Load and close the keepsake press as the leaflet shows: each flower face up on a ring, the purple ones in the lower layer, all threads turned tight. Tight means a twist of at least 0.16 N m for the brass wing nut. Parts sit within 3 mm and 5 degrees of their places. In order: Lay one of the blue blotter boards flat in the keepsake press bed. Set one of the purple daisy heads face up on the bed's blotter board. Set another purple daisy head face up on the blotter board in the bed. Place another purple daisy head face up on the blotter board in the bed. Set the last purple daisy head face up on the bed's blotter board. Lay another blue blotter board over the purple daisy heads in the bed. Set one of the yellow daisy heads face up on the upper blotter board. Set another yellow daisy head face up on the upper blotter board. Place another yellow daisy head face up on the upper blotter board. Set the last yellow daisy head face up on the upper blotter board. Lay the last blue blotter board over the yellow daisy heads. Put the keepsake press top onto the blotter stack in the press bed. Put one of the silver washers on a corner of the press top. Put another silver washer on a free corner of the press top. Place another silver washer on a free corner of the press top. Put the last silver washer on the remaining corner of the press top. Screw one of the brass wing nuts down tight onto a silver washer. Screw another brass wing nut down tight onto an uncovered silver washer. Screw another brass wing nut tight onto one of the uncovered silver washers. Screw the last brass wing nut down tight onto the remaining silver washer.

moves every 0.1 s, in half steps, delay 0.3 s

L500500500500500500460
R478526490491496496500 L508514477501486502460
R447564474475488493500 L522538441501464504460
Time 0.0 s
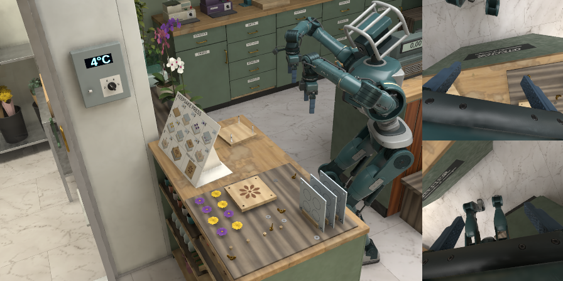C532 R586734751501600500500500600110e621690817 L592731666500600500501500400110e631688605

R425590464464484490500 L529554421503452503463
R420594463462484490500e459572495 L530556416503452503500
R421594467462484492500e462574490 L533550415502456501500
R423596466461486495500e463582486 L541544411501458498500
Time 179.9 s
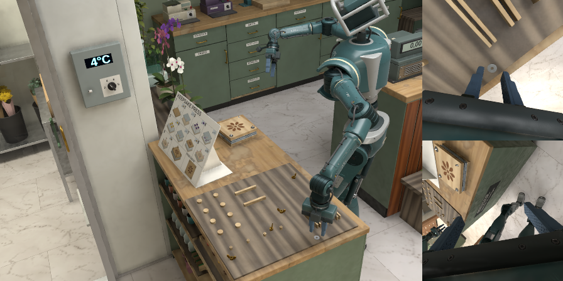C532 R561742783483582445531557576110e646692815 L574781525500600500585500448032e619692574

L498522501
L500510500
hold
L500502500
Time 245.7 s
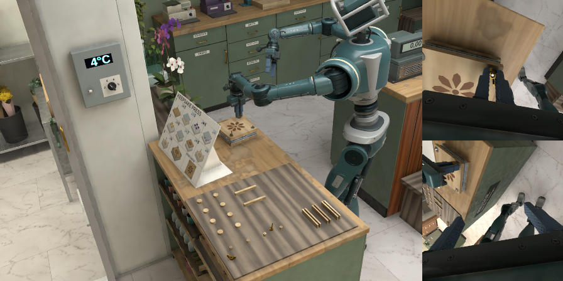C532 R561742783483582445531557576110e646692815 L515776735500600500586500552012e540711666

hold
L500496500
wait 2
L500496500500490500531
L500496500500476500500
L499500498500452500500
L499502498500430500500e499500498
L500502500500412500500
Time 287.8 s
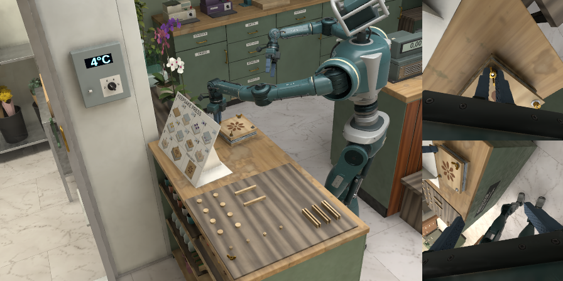C532 R561742783483582445531557576110e646692815 L487776719500600500555500583012e540711667

L500496500
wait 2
L500496500500490500531
L500496500500474500500
L501496502500452500500
L500500500500430500500
L500502500499410498500
L500502500499398498500
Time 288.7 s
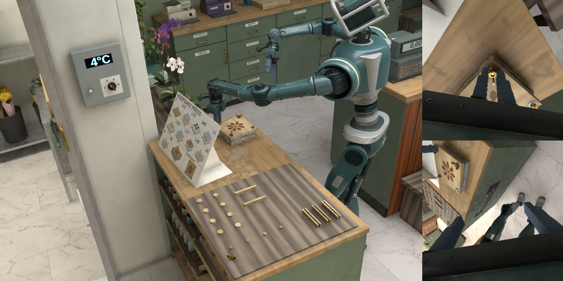C532 R561742783483582445531557576110e646692815 L487775719500600500547500588021e540711667

L500502500502394499500
L502502499502392499500e498500492
L499500498500390500500
L500498500500392500500
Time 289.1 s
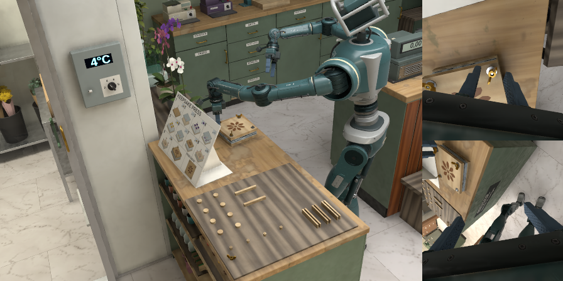C532 R561742783483582445531557576110e646692815 L487775720500600500484500599043e540712668

L502502501499392498500
L500502500501392498500
L500500500502392499500
L499498498500392500500e499500496
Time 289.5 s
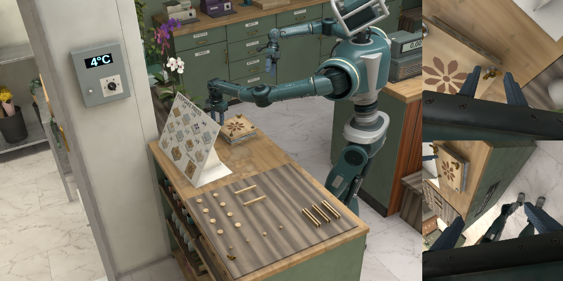C532 R561742783483582445531557576110e646692815 L487775719500600501416499554043e540712667

L500500500499392498500
L500500500499392498500
L502500501502394499500
L500500500502392499500
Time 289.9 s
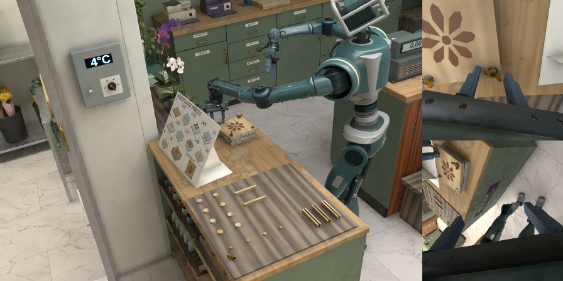C532 R561742783483582445531557576110e646692815 L487775719499600501403500474043e541713667

L499502498499392498500e501498504
L500500500499392498500
L501498502500392500500
L500500500500392500500
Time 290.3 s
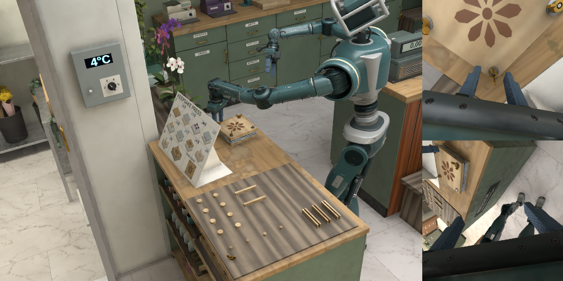C532 R561742783483582445531557576110e646692815 L487775719499600501454500411043e541715667

L500500500500392500500
L500502500502392499500
L501502502502392499500
L500500500500392500500e499498502
